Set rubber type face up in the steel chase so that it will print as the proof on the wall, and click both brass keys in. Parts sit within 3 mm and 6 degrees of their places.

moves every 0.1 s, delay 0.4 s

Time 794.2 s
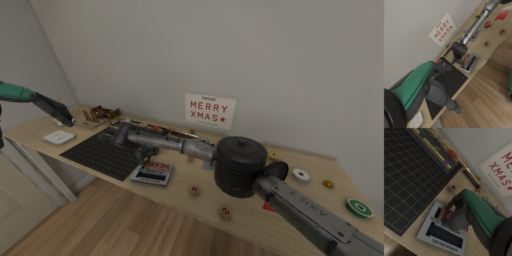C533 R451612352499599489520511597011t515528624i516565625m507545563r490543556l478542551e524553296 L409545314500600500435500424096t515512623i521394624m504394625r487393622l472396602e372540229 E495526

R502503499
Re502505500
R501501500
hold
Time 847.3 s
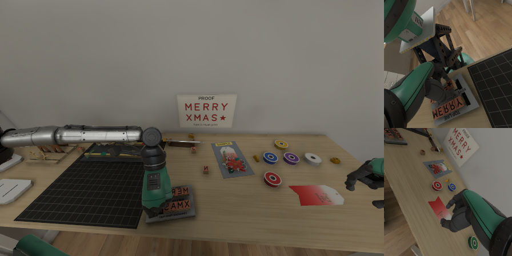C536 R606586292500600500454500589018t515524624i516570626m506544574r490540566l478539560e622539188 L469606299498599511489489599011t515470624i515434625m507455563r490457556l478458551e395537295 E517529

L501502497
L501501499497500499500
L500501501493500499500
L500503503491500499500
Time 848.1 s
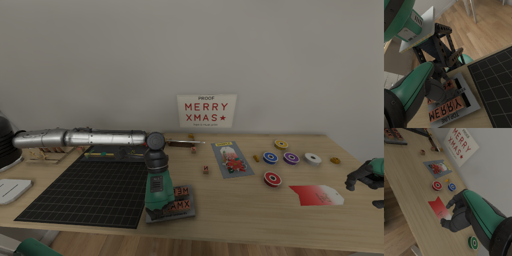C536 R606586292500600500454500589018t515524624i516570626m506544574r490540566l478539560e622539188 L470610299498600505489495599011t515471624i515434625m507455563r490457556l478458551e397539297 E517529

L500501500
hold
L500500500
hold
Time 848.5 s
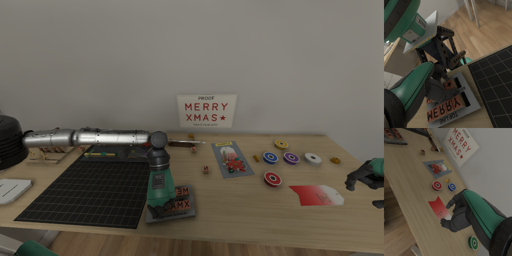C536 R606586292500600500454500589018t515524624i516570626m506544574r490540566l478539560e622539188 L471612299499600498489502599011t515470624i515434625m507455563r490457556l478458551e398540299 E517529

hold
Li501508498
Lt500496499i501504499
Lt500501500i500499500
hold
Lt500502500i500499500
Lt500502500i500499500
Li500499500
L500494500
L500486500t500502500m500501505r500502504l500502503
L506483503500496500500m500502507r500501504l501503505
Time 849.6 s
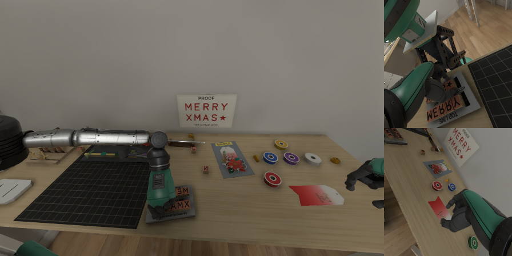C536 R606586292500600500454500589018t515524624i516570626m506544574r490540566l478539560e622539188 L471612299499600499489501599014t515472624i515432625m507455563r490457556l478458551e398540299 E517529

L514485507500491500500t500502500m500502508r500502507l501503505e506491505
L524489513500482500500m499500506l501501504e508493507
L531491517500473500500m500500502r500500504l500500504e507497506
L536493519500465500500m500500502r500500502e505499504
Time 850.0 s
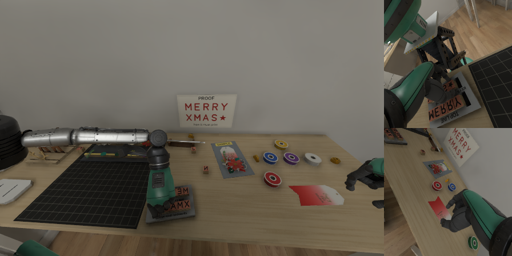C536 R606586292500600500454500589018t515524624i516570626m506544574r490540566l478539560e622539188 L471609299500600499489501599015t515474624i515431625m507456564r490458557l478458551e398540298 E517529

L539495520501460500500m500499502r500500502e505498504
L540495521501458499500l501500501e504497503
L539497521501458499500r500500501e504496503
L539497521501458499500r500500501e506493504
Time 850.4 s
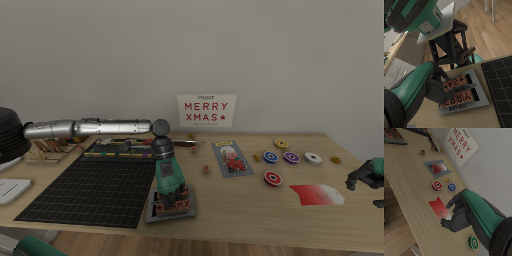C536 R606586292500600500454500589018t515524624i516570626m506544574r490540566l478539560e622539188 L479604304500600498466501594016t515475624i515431625m506457572r490460563l478461557e400537300 E517529

L540498520501458499500e509489506
L539498520502458499500
L537497519502460499500
L536498518501462499500
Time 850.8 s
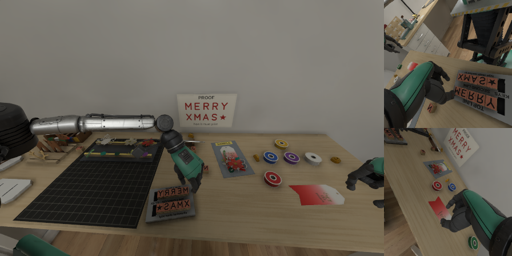C536 R606586292500600500454500589018t515524624i516570626m506544574r490540566l478539560e622539188 L495602312499600498421500561017t515475624i515431625m506456574r490460565l479461559e403536302 E517529

L535499517501464499500
L535499517501464499500e531501514
L538499519501462499500e536512516
L541500522502459499500e546511517
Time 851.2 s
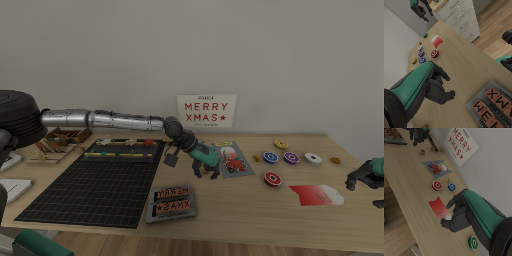C536 R606586292500600500454500589018t515524624i516570626m506544574r490540566l478539560e622539188 L511601321499600499400499507017t515475624i515431625m506456574r490460566l479461559e410530306 E517529

L543500523502457499500e558503514
L545501523502457499500e565503510
L547499524502457499500
L547503523501458500500
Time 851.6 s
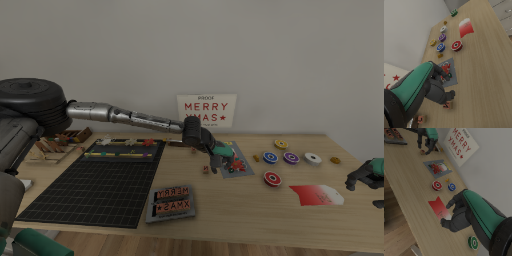C536 R606586292500600500454500589018t515524624i516570626m506544574r490540566l478539560e622539188 L525601328499600498410499456017t515475624i515431625m506456574r490460566l479461559e423529312 E517529

L548502525501459500500
L548503526502462500500
L545504523502470500500
L538504518502480500500e560528471
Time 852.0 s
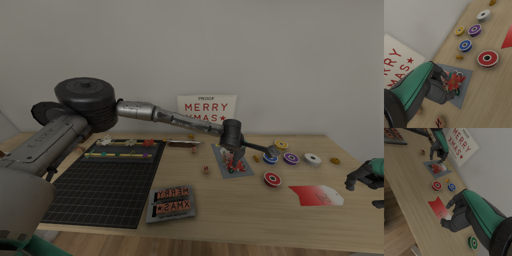C536 R606587292500600500454500589018t515524624i516570626m506544574r490540566l478539560e622539188 L543602338500600499450499413017t515476624i515431625m506456574r490460566l479461559e448531316 E517529

L527505513501489500500e542527474
L516506509e526520481
L508503505e513509489
hold
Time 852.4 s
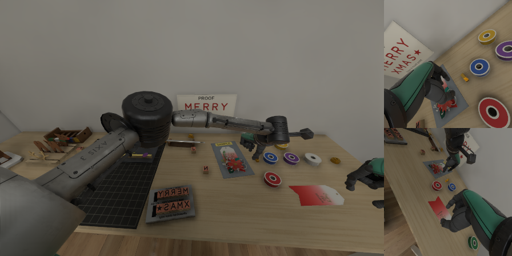C536 R606586292500600500454500589018t515524624i516570626m506544574r490540566l478539560e622539188 L562603348500600499499499400017t515476624i515431625m506456574r490460566l479461559e479538309 E517529

hold
hold
hold
L499505499500498500500
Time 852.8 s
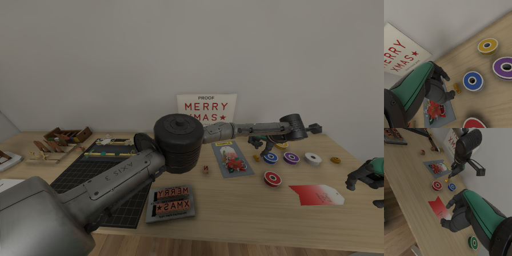C536 R606586292500600500454500589018t515524624i516570626m506544574r490540566l478539560e622539188 L571605352500600499509499400017t515476624i515431625m506456574r490460566l479461559e492546300 E517529

L499510498500497500500
L499515498e502514496
L500515499500499500500t500498500e501517496
L500513500t500495500i500503500
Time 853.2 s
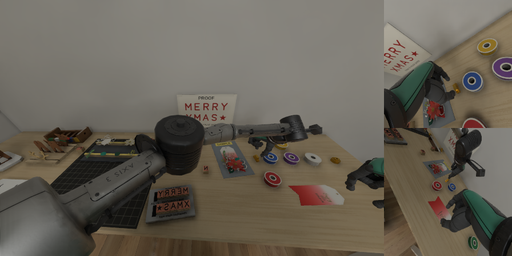C536 R606586292500600500454500589018t515524624i516570626m506544574r490540566l478539560e622539188 L571605352500600500509500400017t515476624i515431625m506456574r490460566l479461559e492546300 E517529

L500509500
L500504500t500496500
Lt500496500i500503500
L500501500
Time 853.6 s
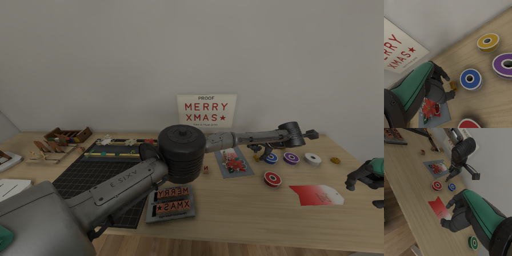C536 R606586292500600500454500589018t515524624i516570626m506544574r490540566l478539560e622539188 L570611351500600499512500401016t515475624i515431625m506456574r490460566l479461559e493550299 E517529

Lt500497500i500503500
Lt500496500i500503500
Lt501500500i499500500
L500499500t501496499i501504499m500500499r500500499l500500499
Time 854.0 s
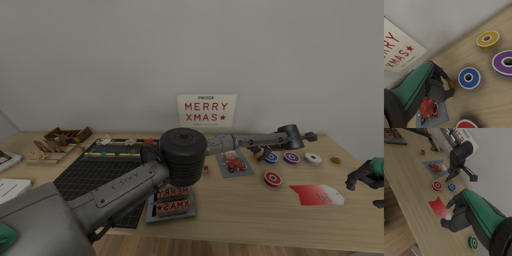C536 R606586292500600500454500589018t515524624i516570626m506544574r490540566l478539560e622539188 L570613351500600500512500401009t515469624i515434625m506456574r490460566l479461559e494552298 E517529

L499494500t501492497i501508497m500500497r500500497l500500497
L499488499t501490497i502510497l501500497
L494482497500503500500m500500497r500500497
L487480494500507500500t500490497i501509498m500500497r500500497l501499498
L478480490499515501500m500500497l500500498
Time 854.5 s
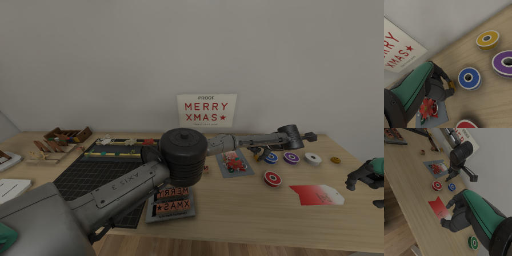C536 R606586292500600500454500589018t515524624i516570626m506544574r490540566l478539560e622539188 L571613351500600500512500401007t515468624i515435625m506456574r490460566l479461559e494552298 E517529

L470482486498524502500m500500497r500500497l500500498
L464484482498532502500m500500497r500499497l500500498e433489529
L460487480498537503500e430489522
L459489479498540503500m500500497r500499497l500499498e431491514
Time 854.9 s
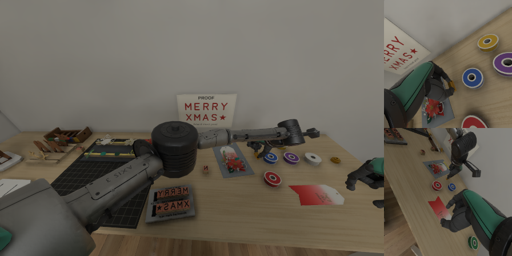C536 R606586292500600500454499589018t515524624i516570626m506544574r490540566l478539560e621539188 L568607350500600500508500400006t515467624i516436625m507456570r490460562l479461556e487549303 E517529

L460491479498541504500e435494507
L460493479498541504500e440496502
L460495479499541504500t501491497m500499498r500499499l500499499e444497497
L460496479499541503500e448497493
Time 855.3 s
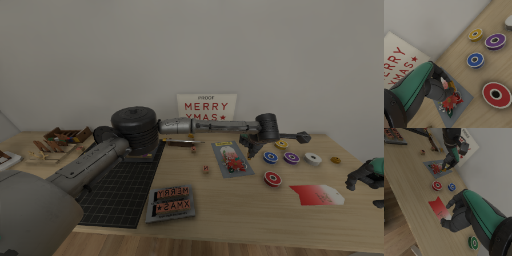C536 R606586292500600500454500589018t515524624i516570626m506544574r490540566l478539560e622539188 L554600344497600499467498405005t515467624i515436625m507456566r490459559l479460553e463545314 E517529

L460496479500541503500
L460497479500541503500
L460498479501541503500
L460499479501541503500
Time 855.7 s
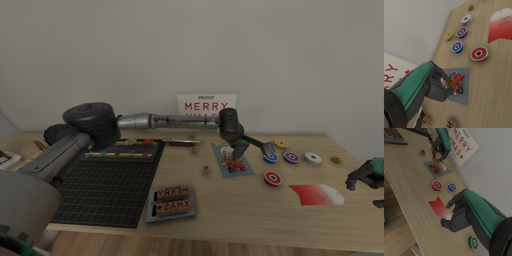C536 R606586292500600500454500589018t515524624i516570626m506544574r490540566l478539560e622539188 L536597334492600502417494444006t515466624i515436625m507455564r490458557l478459552e432543315 E517529

L459500479501541503500
L458500479502541503500
L457501479502541502500
L456501478502541501500e475500483
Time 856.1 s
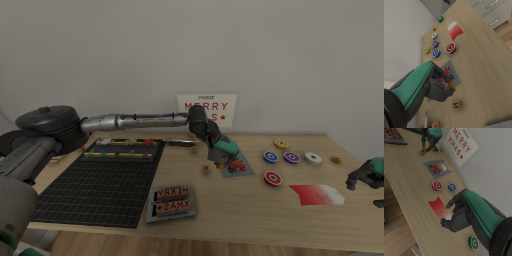C536 R606586292500600500454500589018t515524624i516570626m506544574r490540566l478539560e622539188 L522596327491599508401492491006t515466624i515436625m507455563r490458556l478459551e419543311 E517529

L454502477502541501500e476498482
L453504477502541501500
L451506476502540501500
L450507476502538500500
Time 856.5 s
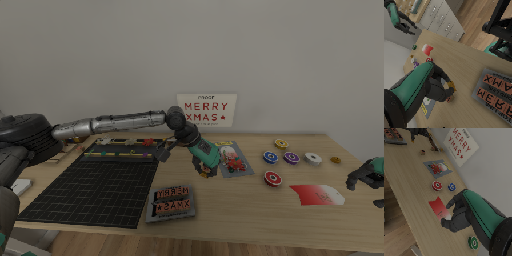C536 R606586292500600500454500589018t515524624i516570626m506544574r490540566l478539560e622539188 L505595318495598517412488546006t515466624i515436625m507455563r490458556l478459551e407545305 E517529

L451508476501534500500
L456510479500526500500
L463512482500518501500
L473511487500509501500
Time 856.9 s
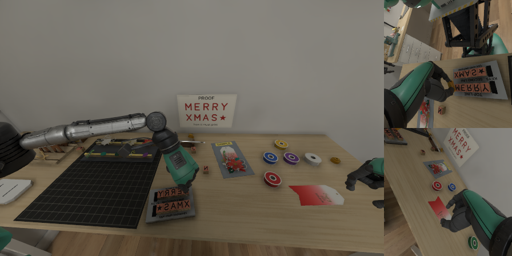C536 R606586292500600500454500589018t515524624i516570626m506544574r490540566l478539560e622539188 L486597309506598521450485585006t515466624i515436625m507455563r490458556l478459551e396545297 E517529

L482509491
L491505496
hold
hold
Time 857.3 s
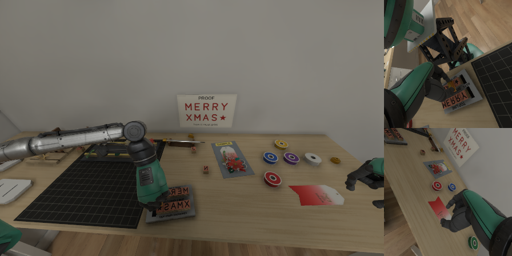C536 R606586292500600500454500589018t515524624i516570626m506544574r490540566l478539560e622539188 L469601300514597519485483597006t515466624i515436625m507455563r490458556l478459551e386544285 E517529

L500500500
hold
hold
L498503501496502498500
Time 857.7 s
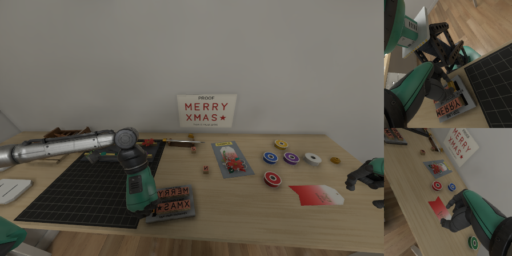C536 R606586292500600500454500589018t515524624i516570626m506544574r490540566l478539560e622539188 L464604298514597519488483598006t515466624i515436625m507455563r490458556l478459551e383543281 E517529

L498506503493503496500
L499509502494502497500
L501509501
L502509500t501491498i502510497r499499499
L501507500
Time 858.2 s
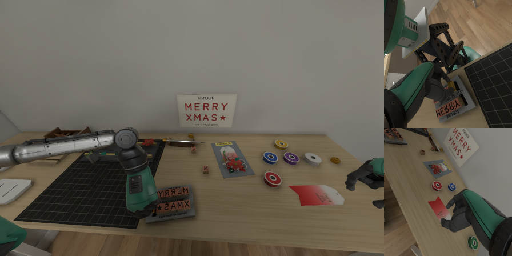C536 R606586292500600500454500589018t515524624i516570626m506544574r490540566l478539560e622539188 L464604298515597517489485598006t515466624i515436625m507455563r490458556l478459551e383544281 E517529

L500504499500500501500
L498502498498500501500
L499501498496500502500
L500501499495499504500
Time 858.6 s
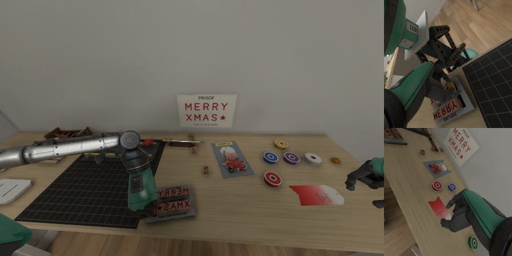C536 R606586292500600500454500589018t515524624i516570626m506544574r490540566l478539560e622539188 L464608298518598511490491599006t515466624i515436625m507455563r490458556l478459551e384545282 E517529

L502501501493499505500
L503501502492499506500
L503502502491500507500e515503519
L503503502491500507500
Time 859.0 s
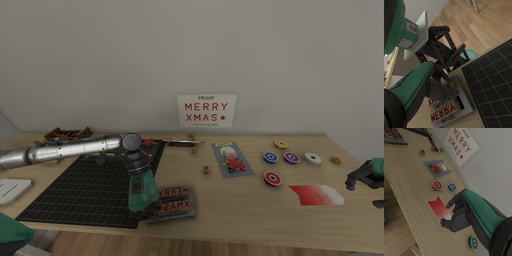C536 R606586292500600500454500589018t515524624i516570626m506544574r490540566l478539560e622539188 L464609298517598508490493599006t515467624i516437625m507455563r489457556l478459551e385545283 E517529

L502503502494500504500
L501502501
hold
hold
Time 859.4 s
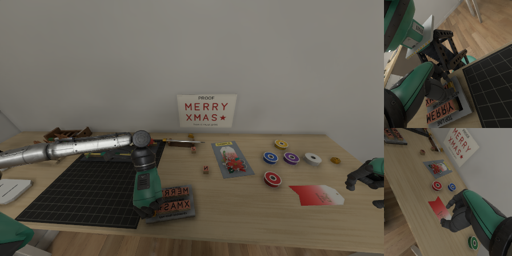C536 R606586292500600500454500589018t515524624i516570626m506544574r490540566l478539560e622539188 L464610298507600496489505599006t515467624i516437625m507455563r489457556l478459551e391547291 E517529

hold
L500500500
hold
L500502500
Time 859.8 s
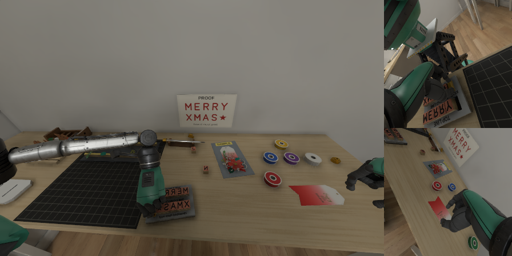C536 R606586292500600500454500589018t515524624i516570626m506544574r490540566l478539560e622539188 L465611299505600492489508599006t515467624i516437625m507455563r489457556l478459551e392548292 E517529

L500504500
L500505500
L500506500
L499506500
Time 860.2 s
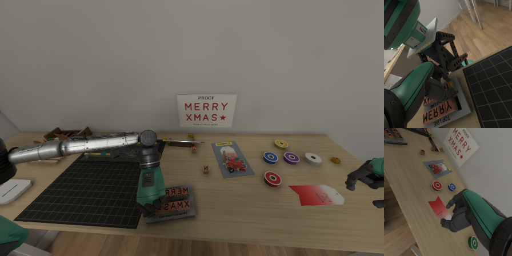C536 R606586292500600500454500589018t515524624i516570626m506544574r490540566l478539560e622539188 L465611299505600493489508599006t515467624i516437625m507455563r489457556l478459551e392548292 E517529

L499507500
hold
hold
L499504499
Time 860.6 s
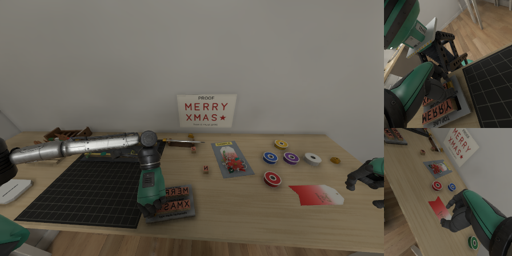C536 R606586292500600500454500589018t515524624i516570626m506544574r490540566l478539560e622539188 L465612299505600493489508599006t515467624i516437625m507455563r489457556l478459551e392548292 E517529

L499501499
L499500500
L500499500
hold
hold
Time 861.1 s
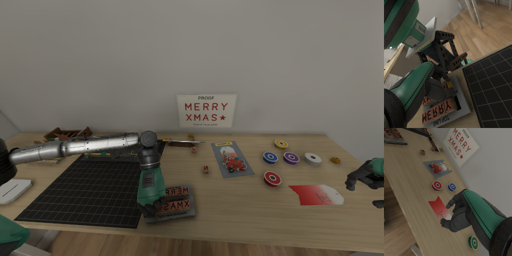C536 R606586292500600500454500589018t515524624i516570626m506544574r490540566l478539560e622539188 L465612299505600493489507599006t515467624i516436625m507455563r489457556l478459551e392548292 E517529

hold
L499498500
hold
L499498500
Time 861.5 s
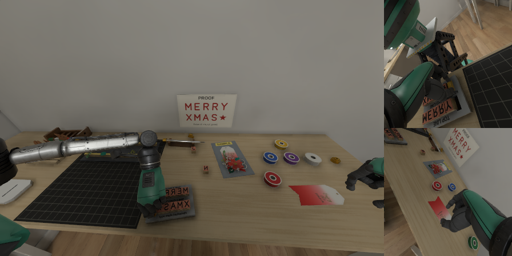C536 R606586292500600500454500589018t515524624i516570626m506544574r490540566l478539560e622539188 L465611299505600493489508599006t515467624i516436625m507455563r489457556l478459551e392548292 E517529

hold
hold
L500500500
Lt502490497
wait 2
Lt501494498i501506498
Lt500499500i500501500
Lt500501500i500499500
Lt500502500i500499500
Lt500502500i500498500
Lt500502500
hold
Lt500504500m500501505r500501502l500501503
L500496500m500502507r500502506
L500488500m500502508r500501504l501502506
L501482504500499499500t501504500i500498500m500500506r500501503
L504481516501496498500r501502504l500500503
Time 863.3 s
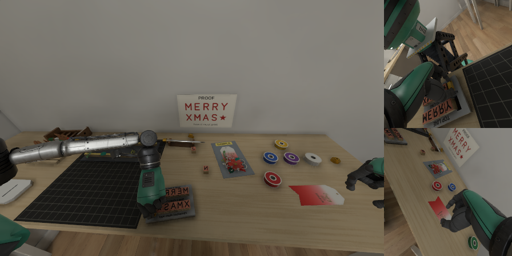C536 R606586292500600500454500589018t515524624i516570626m506544574r490540566l478539560e622539188 L465611299505600493489508599011t515470624i516433625m507455563r489457556l478459551e392548292 E517529

L508485530501492496500l500500502
L513488545502487493500m499500502
L516492555504482491500r500499502l501501502
L517494560506479490500e509499509
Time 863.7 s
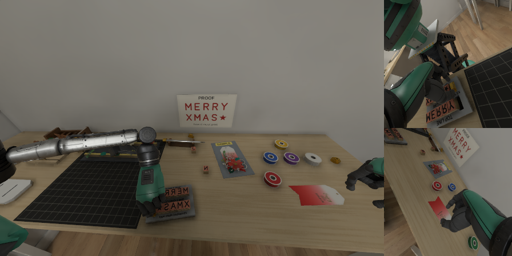C536 R606586292500600500454500589018t515524624i516570626m506544574r490540566l478539560e622539188 L465607300505600493489508599014t515474624i516432625m507457571r490459561l478461557e392547292 E517529

L518496561507478490500e510499510
L518497562508478490500e511501510
L519499562509478490500e512505510
L519500562509478491500e513505510
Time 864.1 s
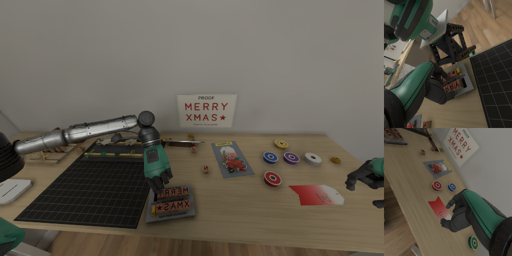C536 R606586292500600500454500589018t515524624i516570626m506544574r490540566l478539560e622539188 L471602319517599499469506595017t515476624i516431625m506457574r490460565l478461559e395547295 E517529

L519502561510479492500e515504512
L520503561510479493500e518504513
L520504561511480493500e521506514
L520504561511481494500e526506516
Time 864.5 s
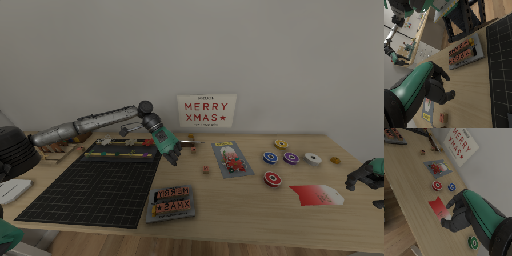C536 R606586292500600500454500589018t515524624i516570626m506544574r490540566l478539560e622539188 L479600346528595516442504581017t515476624i516431625m506457574r490460566l479461560e401548300 E517529

L519507558509484496500e531507516
L517507551507488497500e534507516
L514508541505492498500
L510507529
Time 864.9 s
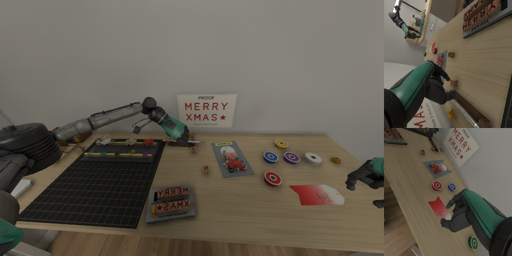C536 R606586292500600500454500589018t515524624i516570626m506544574r490540566l478539560e622539188 L486601368530590533424502564017t515476624i516431625m506457574r490460566l479461560e407549305 E517529

L506506517502498500500
L503503508i499500500
L501501502
hold
